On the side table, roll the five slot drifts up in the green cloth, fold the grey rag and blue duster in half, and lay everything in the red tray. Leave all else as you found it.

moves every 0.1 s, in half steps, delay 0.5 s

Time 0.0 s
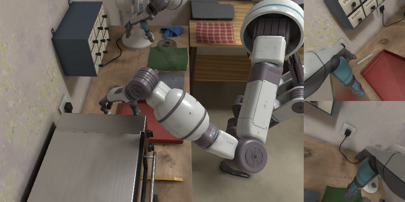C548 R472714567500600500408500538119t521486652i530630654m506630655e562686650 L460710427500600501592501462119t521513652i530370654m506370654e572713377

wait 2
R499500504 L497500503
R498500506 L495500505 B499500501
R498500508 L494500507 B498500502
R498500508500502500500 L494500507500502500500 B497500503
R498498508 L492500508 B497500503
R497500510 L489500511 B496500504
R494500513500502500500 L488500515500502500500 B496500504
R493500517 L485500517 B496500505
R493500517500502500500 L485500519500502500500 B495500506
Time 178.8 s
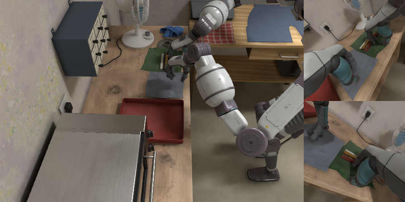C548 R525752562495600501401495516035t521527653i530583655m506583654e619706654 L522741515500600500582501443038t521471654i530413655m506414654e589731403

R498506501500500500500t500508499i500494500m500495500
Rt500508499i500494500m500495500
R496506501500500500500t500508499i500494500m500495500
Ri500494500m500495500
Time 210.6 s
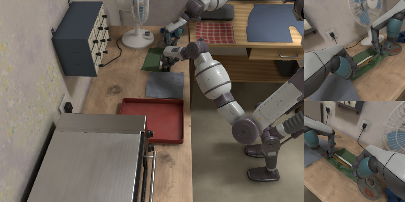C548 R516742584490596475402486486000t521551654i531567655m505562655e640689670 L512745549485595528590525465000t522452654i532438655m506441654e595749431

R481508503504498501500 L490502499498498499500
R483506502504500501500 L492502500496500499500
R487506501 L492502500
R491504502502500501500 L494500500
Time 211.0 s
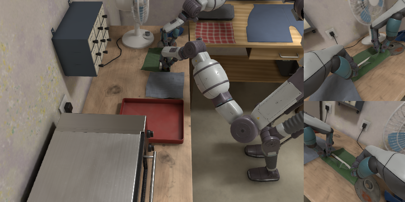C548 R513743585489597478402486485000t521551654i531567655m505562655e637691669 L510745549486596526591523465000t522452654i532438655m506441654e593748432

R493504502e494494500 L496500499
Re496494501
hold
hold
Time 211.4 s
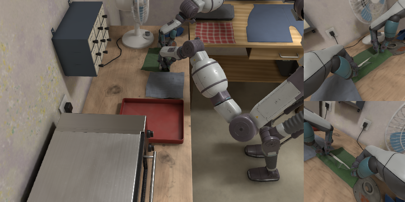C548 R509745586489597480402486484000t521551654i531567655m505562655e635692667 L508746549487596524591522465000t522452654i532438655m506441654e591747433

L498500501499500498500
R498500501502500499500 L496500501
R496502501 L492500500497498497500
R494502500 L490502499497498497500
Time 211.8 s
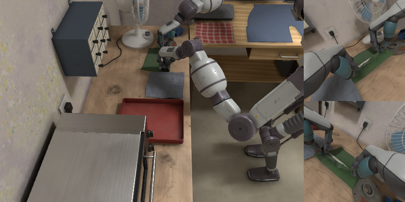C548 R508746586489598481402486484000t521551654i531567655m505562655e634692667 L507746548487596524591521465000t522452654i532438655m506441654e591747433

R496502501502500499500 L489502501497500497500
R495502503 L490502499497500497500
R494502500502500499500 L490500499497498497500
R494502500502502499500 L489502501497498497500
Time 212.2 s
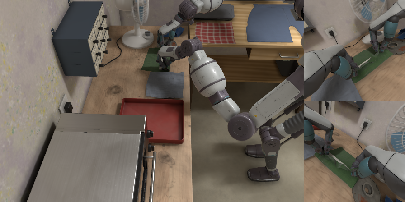C548 R507746586490598481402487484000t521551654i531567655m505562655e633692667 L507746549488597523591520464000t522452654i532438655m506441654e590746434

R493502502502502499500 L489502501497500497500
R495504503502500499500 L489502501497500497500
R496502501 L492502500
R498502501501500498500 L494502500499500498500
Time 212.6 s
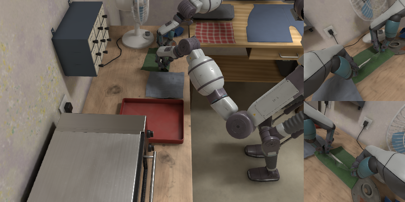C548 R507746587490598483402487484000t521551654i531567655m505562655e632692667 L505746549490597521592517465000t522452654i532438655m506441654e588745435

hold
hold
hold
R494500498m501496498 L494500500499500502500t502474490i496517493
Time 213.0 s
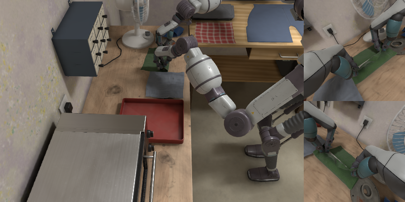C548 R505747587491598484402489484000t521551654i531567655m505562655e630693666 L503746549492598518593514465000t522452654i532438655m506441654e586743437

R490502499t501505497i499498498m500503499 L487500501t501484493i497507497m500498498
R488502499502500501500t500490499i499511500m500514500 L485498502499500502500t501504498i500490500m500483501
R490502499t500479500i499518500m500518500 L487498503t502517500i503482500m500477501e492492500
R490500499t500478500i500518500m500520500 L489498503t501519500i501478500m500483500
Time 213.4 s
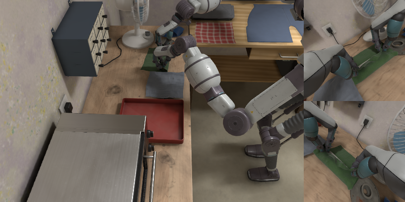C548 R505747587492598484402490484000t521551654i531567655m505562655e630693666 L502746549493598518593513465000t522452654i532438655m506441654e585743438

R490500499t500486500i500510500 L489500501i500482499m500487500
R488502497t500495500 L489502503t500506500i500492499
R486502498 L484502504i500498500
R484502498 L482502505
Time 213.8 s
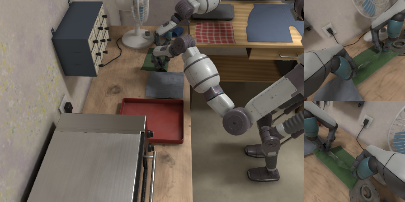C548 R503747587492599485402490484003t522548653i530572655m506570655e628694665 L500746549492598518592514465000t521453652i529434655m506431654e584742438

R482502497 L481502503t500499500
R484504498 L482504504
R484504498 L482502505
R484502498 L482504505
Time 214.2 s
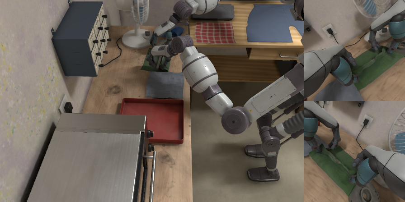C548 R501747586492599485402490484036t521530653i530586655m506586654e627694663 L497746550492598518592514465037t521471653i530414654m506414654e583741439

R484502498 L482504504
R488502499 L485504502
R490502499 L487502503
R494502500
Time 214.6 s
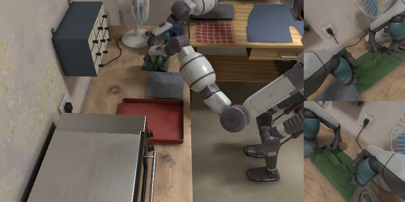C548 R497748586492599485402490484036t521529653i530586655m506586654e624696662 L494747550492598517592514464037t521471653i530414655m506414654e581739441

L498500499
hold
hold
L498496499500504500500t500502500i500498500m500498500
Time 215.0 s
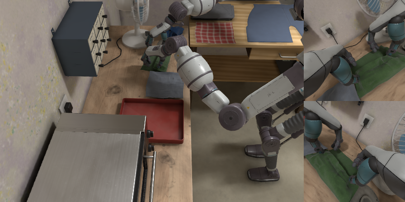C548 R494748586492599485402490484036t521529653i530586655m506586654e622697660 L490747551492598517592514464037t521470653i530414655m506414654e580739442

L496490499498508499500t500505500i500495500m500495500
L492482498497514497500t500507500i500493500m500493500
L492480500495518496500
L490480499494524498500
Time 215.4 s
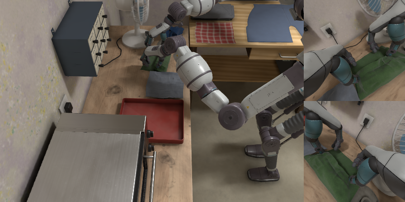C548 R494748586492599485402490484036t521529653i530586655m506586654e622697660 L490747551492598517592514464037t521470653i530414655m506414654e580739442

L487484501494528498500
L487486503494528498500
L488488505494530498500e472464495
L488492505494530498500
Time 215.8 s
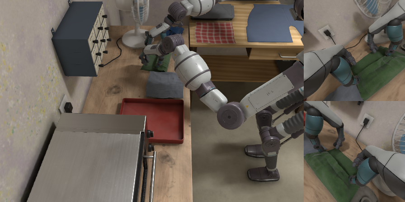C548 R494748586492599485402489484036t521529653i530586655m506586654e622697660 L488744551494599516589512456049t521476653i530407655m506407654e577735442

L485490502496530499500
L489494503496526499500
L491494504498520499500
L493496502499516498500
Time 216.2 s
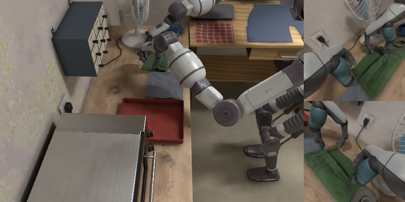C548 R494748586492599485402489484036t521529653i530586655m506586654e622697660 L486742552498599511578509438051t521477653i530407655m506406654e571728441

L494496500498512499500
hold
L499500502500502500500
hold
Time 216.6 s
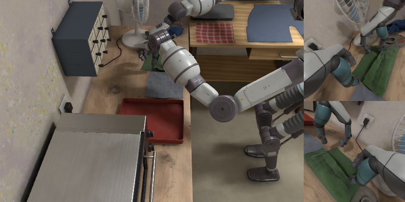C548 R494748586492599485402490484036t521529653i530586655m506586654e622697660 L484740552500600508564506424051t521477653i530407655m506406654e567722441

L500498500
L500500500500498500500t500502500i500499500m500499500
L504500499500494500500t500505500i500495500m500495500
L510502501500490500500t500508500i500492500m500492500
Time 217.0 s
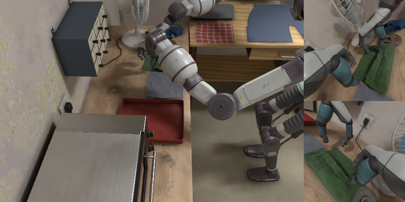C548 R494748586492599485402490484036t521529653i530586655m506586654e622697660 L483740552501600507560505420051t521477653i530407655m506406654e566721442

L518502503501484498500t500510500i500490500m500490500
L524502504499478498500t500511500i500489500m500489500
L529502506499472498500t500512500i500489500m500489500
L531502506499468498500t501512500i500489500m500489500
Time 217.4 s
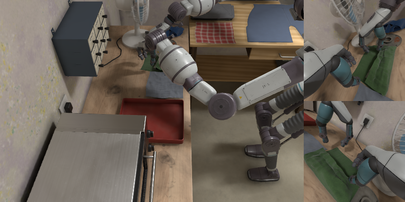C548 R494748586492599485402489484036t521529653i530586655m506586654e622697660 L483740553501600507561505421052t521478653i530406655m506406654e566721442

L534504505499466498500t501509500i500491500m500492500
L536504506499466498500m500495500
L535504508499466498500
L533508507499468498500t500501500
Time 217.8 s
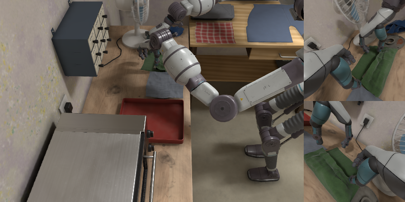C548 R494748586492599485402490484036t521529653i530586655m506586654e622697660 L488740553501600507573504432081t521492653i530391655m506391654e568725442

L528518505497474497500
L524530504497480497500e512516509
L515538504
L508538502500496500500
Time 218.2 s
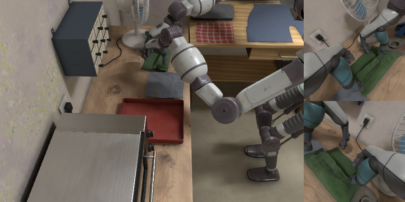C548 R494748586492599485402490484036t521529653i530586655m506586654e622697660 L495741554501600508588503452098t522501653i530383655m506383654e572730444

L502534501
L502524501
L502512501
hold
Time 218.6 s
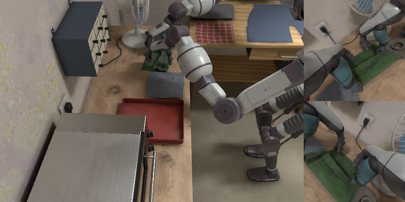C548 R494748586492599485402490484036t521529653i530586655m506586654e622697660 L500746555502600507594501466099t522502653i530383655m506383654e575734446

L500500500
hold
Lt500497500m500502500
Lt500494500i500504499m500505500
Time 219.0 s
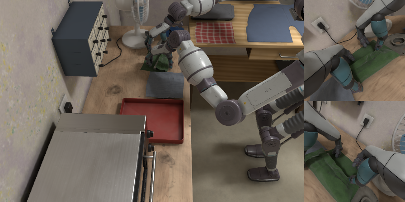C548 R494748586492599485402489484036t521529653i530586655m506586654e622697660 L501751555502600507594501466099t522501653i530383655m506383654e577736446

Lt500491500i500507499m500509500
L502500501t500489500i500509500m500510500
Lt500489500i500510500m500511500
L502500499t500489500i500511500m500511500
L502500499500498500500t500489500i500511500m500511500
Lt500490500i500511500m500511500
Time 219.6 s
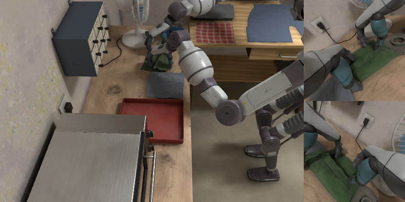C548 R494748586492599485402489484036t521529653i530586655m506586654e622697660 L501751555502600507594501466088t522496653i530387654m506388654e577736446

L502502501t500502500i500501500m500501500
L504502501t500499500i500503500m500501500
L504500499t500494499i500505499m500503499
L502500499498498501500t500490499i500507499
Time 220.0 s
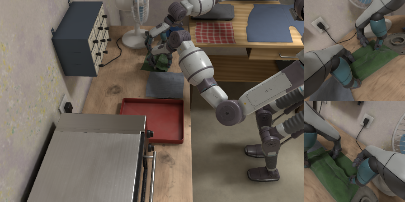C548 R494748586492599485402489484036t521529653i530586655m506586654e622697660 L501751555502600507594501467062t522482653i530400654m506402655e578737446

L502500499t500492499i500506499m500504499
Lt500497500i500503500
L502502501
L502502501t500497500i500503500m500503500
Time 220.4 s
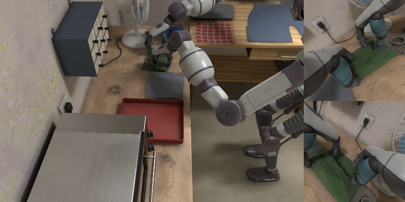C548 R494748586492599485402489484036t521529653i530586655m506586654e622697660 L502751555502600507594501467052t522478653i530406654m506406654e578737446

L502502499500498500500
hold
L502504501t500496500i500503500m500503500
hold
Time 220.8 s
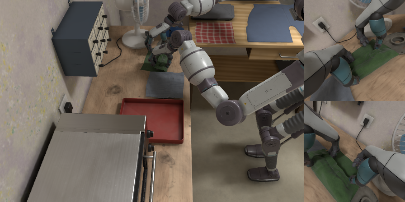C548 R494748586492599485402489484036t521529653i530586655m506586654e622697660 L502751555501600506595501468046t521475653i530409654m506409654e578737446

Lt501495500i500503500
Li500504500
Lt501494499m500503499
Lt501495500m500503500
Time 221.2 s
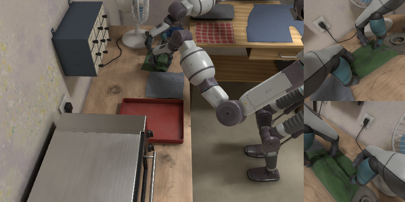C548 R494748586492599485402489484036t521529653i530586655m506586654e622697660 L503751555501600506595501469045t521475653i530410654m506410654e578737446

L500504500t501496500i500503500m500502500
Lt500497500i500502500
Lt500500499i500498500m500497500
L500504500
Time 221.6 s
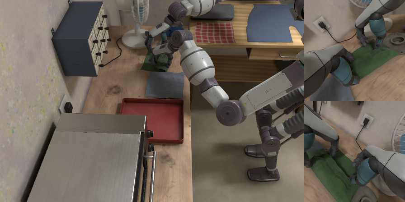C548 R494748586492599485402489484036t521529653i530586655m506586654e622697660 L503751555501600506595501469044t521475653i530410655m506411654e578737446

L498502501t500504500i500495500m500493500
L493500502t500508500i500491500m500492500
L489494503498500499500t500510501i500491500m500492500
L487488503t501509500i500495500
L489480503498498499500t500503500i500499500m500498500
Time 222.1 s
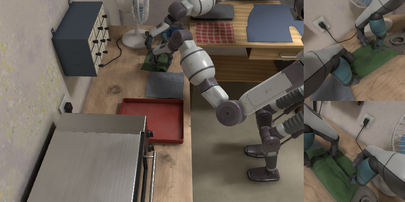C548 R494748586492599485402489484036t521529653i530586655m506586654e622697660 L503751555501600506595501469045t521475653i530409655m506410654e578737446

L493474502t500499500
L499470502500500500500
L504472501
L513482499t500499500
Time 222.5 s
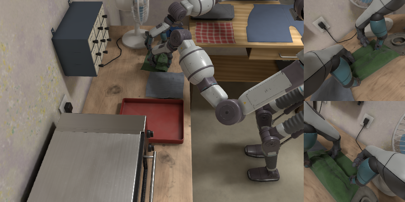C548 R494748586492599485402489484036t521529653i530586655m506586654e622697660 L501750555501600505595500469064t521485653i530400655m505401655e577736447

L521494499e500500492
L521508498
L517516498
L509522498
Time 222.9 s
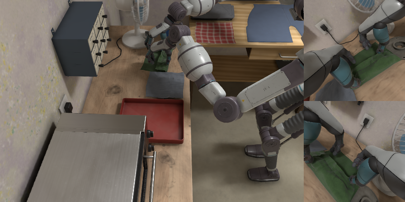C548 R494748586492599485402489484036t521529653i530586655m506586654e622697660 L500744556502600505595500469063t521484653i530400655m505400655e575734449

L502522499
L500516500
L500510500
L500506500
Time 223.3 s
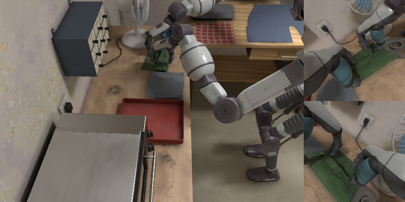C548 R494748586492599485402489484036t521529653i530586655m506586654e622697660 L504744555501600505595500469063t521484653i530400655m505400655e575734447

hold
hold
hold
L500502500
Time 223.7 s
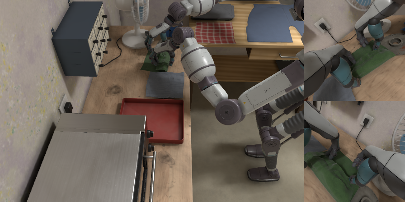C548 R494748586492599485402489484036t521529653i530586655m506586654e622697660 L505748555502600505595500469063t521484653i530400655m505400655e577736447

L500504500
L500508500
L500510500
L500510500
L500510500
L500510500
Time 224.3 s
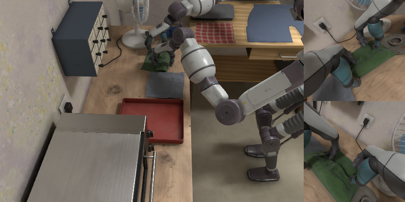C548 R494748586492599485402489484036t521529653i530586655m506586654e622697660 L505749555502600505595500469063t521484653i530400655m505400655e577736447

L500510500
L500510500i500501500
L502510501
L502510501
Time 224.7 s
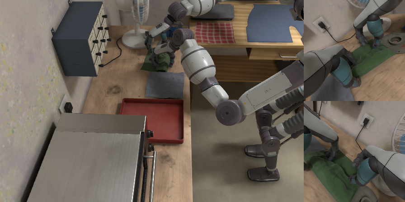C548 R494748586492599485402489484036t521529653i530586655m506586654e622697660 L505751555502600505595500469063t521484653i530400655m505400655e578737446

L500500500
hold
hold
hold
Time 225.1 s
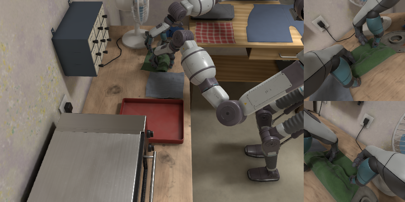C548 R494748586492599485402489484036t521529653i530586655m506586654e622697660 L504752555501600505595500469063t521484653i530400655m506401654e579738446

hold
hold
Lt500498500i500503500m500502500
L502500501t500495500i500505500m500505500
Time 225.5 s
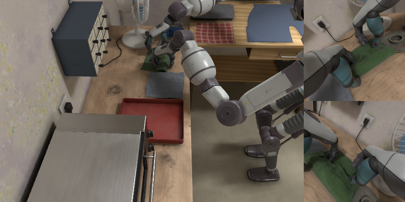C548 R494748586492599485402490484036t521529653i530586655m506586654e622697660 L504752555501600505595501469063t521484653i530400655m506401654e579738446

Li500505500
Lt500496500i500505500m500505500
Lt500496500i500506500m500505500
hold
Lt500495500i500502500
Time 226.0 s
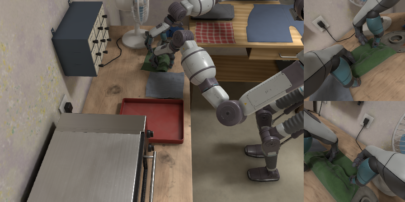C548 R494748586492599485402489484036t521529653i530586655m506586654e622697660 L505752555501600505595500469059t522482653i530402655m506402654e579738446

Lt500496499i500504499
L500502500t500490499i500508499m500503500
Lt501485498i500511498m500505499
Lt501484498
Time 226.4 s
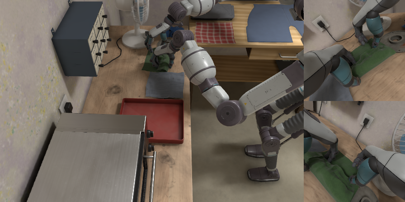C548 R494748586492599485402489484036t521529653i530586655m506586654e622697660 L505752555501600505595500469053t522480654i530405655m506408654e579738446

Lt501484497i500511498
Lm501505499
hold
hold
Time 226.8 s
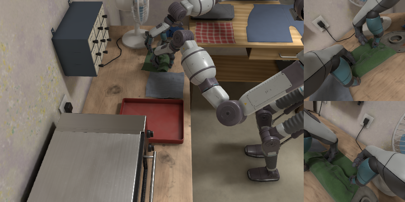C548 R494748586492599485402489484036t521529653i530586655m506586654e622697660 L505752555501600505595500469052t522480653i530406655m505409655e579738446

Lm500505499
Lt501485498
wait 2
Lm500505499
hold
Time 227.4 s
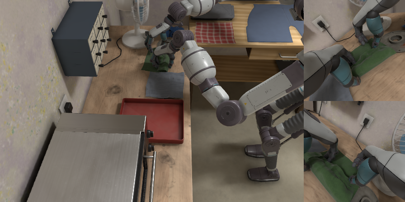C548 R494748586492599485402489484036t521529653i530586655m506586654e622697660 L505752555501600505595500469050t522478653i530408654m506409654e579738446

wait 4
Lt500489499i500507499m500502499
Lt500498500i499500500m500497500
L498500499t500504500i500494500m500492500
L496496499t500505500i500494500m500492500
L494492500500502500500t499506500i500494500m500493500
L494484500500504500500t500503500i500498500m500497500
L492476500500506500500t500501500m500499500
L488468499500506500500m500501500
L486466498500510500500
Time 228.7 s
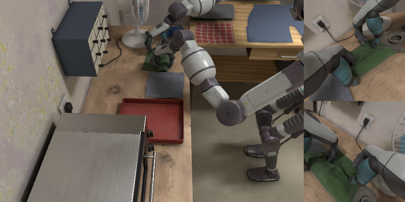C548 R494748586492599485402489484036t521529653i530586655m506586654e622697660 L505752555502600505595500469053t522479653i530405655m506406654e579738446

L482466499500514500500
L476470498500520500500
L472478497502526501500
L471490494502530501500
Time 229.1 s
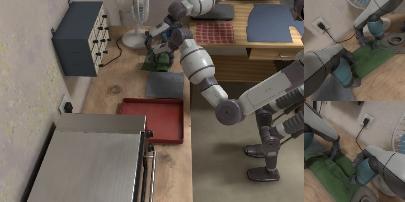C548 R494748586492599485402489484036t521529653i530586655m506586654e622697660 L503749555502600505594500466064t521484653i530400655m506400654e576735447

L469494494504532501500
L468494495504532501500
L468498495502530501500
L470496496502530501500e482474489
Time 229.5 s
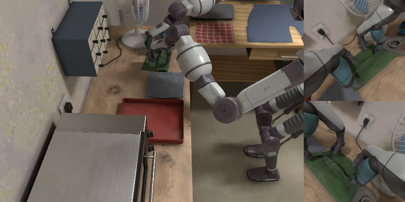C548 R494748586492599485402489484036t521529653i530586655m506586654e622697660 L499742555502600504589500455063t521484653i530400655m506401654e572730445

L472496495504528501500
L479496494504522501500
L484498498502516501500
L488498499499512502500
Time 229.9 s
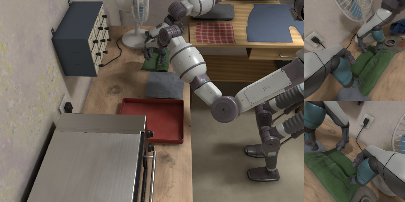C548 R494748586492599485402489484036t521529653i530586655m506586654e622697660 L492741554502600505576502436063t521484653i530400655m506401654e569726443

hold
L498500499500502500500
hold
hold
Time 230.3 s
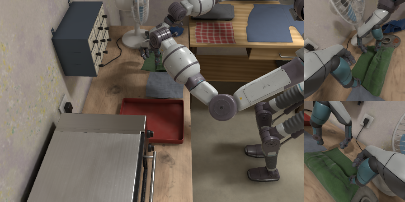C548 R494748586492599485402489484036t521529653i530586655m506586654e622697660 L487740553503600506563503423063t521484653i530400655m506401654e566722442

R502492499500502500500
R505484497502504499500t500496500i500504500m500504500
R507474496504506499500t500493500i500507500m500508500
R511470491505508497500t500490500i500510500m500510500
